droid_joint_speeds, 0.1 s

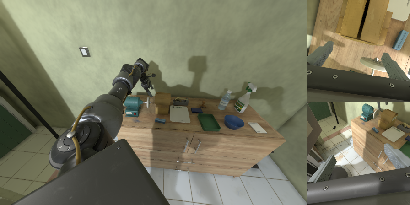R joints 77 46 -36 129 -64 29 -97, 396 -104 1204, -8 88 -47, 96 19 19, 110. L joints 98 51 -130 22 -59 52 -146, 594 693 972, 38 -21 -90, -66 -74 -11, 110. Torso joints 727. Camera 105 68 1439, 51 62 -59, 77 -63 0

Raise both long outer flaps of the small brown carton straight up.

[0.00, 0.00, 0.01, 0.01, 0.00, 0.00, 0.01, 0.00, -0.35, -0.11, 0.13, -0.09, 0.38, -0.01, 0.28, 0.00, 0.001]
